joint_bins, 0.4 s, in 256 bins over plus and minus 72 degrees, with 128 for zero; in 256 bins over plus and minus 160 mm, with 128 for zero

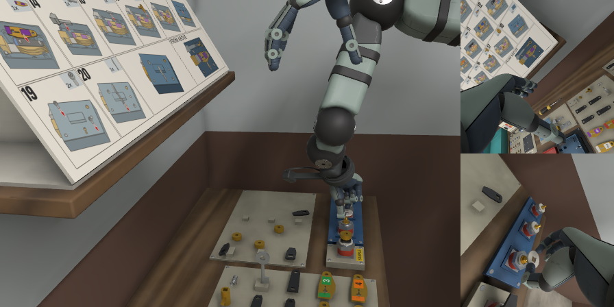R joints 109 8 26 97 65 -29 92, 392 -273 861, -15 7 -99, -41 -91 0, 12, tips 14 21 91, 15 55 92, 5 37 55, -8 35 49. L joints 164 1 45 99 42 -30 7, 487 21 1233, 0 0 -100, -100 0 0, 81, tips 13 10 103, 18 -89 104, 3 -89 105, -11 -90 102. Torso joints 775. Base. Camera 537 585 1320, 10 -93 -34, -99 -9 -6

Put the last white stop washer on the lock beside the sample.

126 129 128 127 128 129 133 0 128 128 128 128 128 128 128 128 128 128 128 128 128 128 128 128 128 128 128 255 128 128 128 128 128 128 128 128 128 128 128 128 128 128 128 128
